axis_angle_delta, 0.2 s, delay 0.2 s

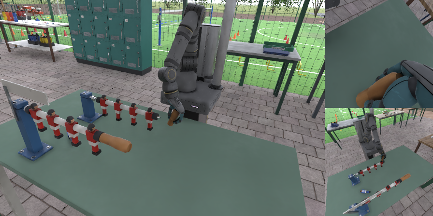R 365 72 73, 2 -33 -94, 5 94 -33, 20, tips 13 21 104, 18 54 105, 4 53 105. Base. Camera 1080 378 560, -78 -40 -48, -47 88 3

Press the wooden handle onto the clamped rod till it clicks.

position: 4.4 1.5 3.2; rotation: -0.99 -0.10 -0.05 26.3; gripper: 0.6; thumb: 0.2 1.7 -0.5; index: -0.1 -1.2 -0.4; middle: 0.0 -0.5 -0.2
base: 0.0 0.0 0.0
